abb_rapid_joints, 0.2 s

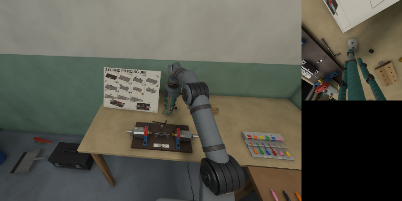R joints 13 -30 55 48 -27 91 -110, 683 102 69, 0 0 -100, 99 16 0, 40. Torso joints 673. Base. Camera 24 176 715, 75 7 -66, 9 -100 0
MoveAbsJ [13.4,-29.7,55.4,48.3,-26.8,91.3,-110.2], vmax, fine, tool0;
g_MoveTo 40.4;
Set_torso [673.2];
Set_base [0.0,0.0,0.0];

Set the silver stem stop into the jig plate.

MoveAbsJ [12.4,-28.5,56.5,46.9,-27.5,91.8,-109.0], vmax, fine, tool0;
g_MoveTo 30.4;
Set_base [-0.2,0.0,0.0];
